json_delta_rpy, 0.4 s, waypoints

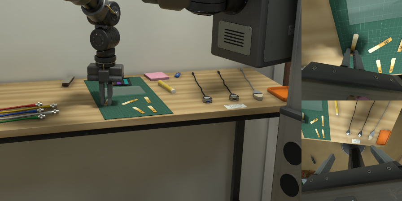R 315 -35 306, 0 0 -100, 0 -100 0, 110. L 494 291 14, 0 0 -100, -65 -76 0, 11. Base. Camera -847 1077 555, 77 -55 -33, -58 -81 1

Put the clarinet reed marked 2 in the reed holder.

{"right": {"position": {"x": -0.1, "y": 0.0, "z": 0.0}}, "left": {"position": {"x": 29.5, "y": -33.9, "z": 33.8}, "rotation": {"roll": -0.5, "pitch": -0.9, "yaw": 3.4}, "grip": 0.09}, "base": {"forward": 0.2, "left": 0.0, "turn_left": 0.0}}
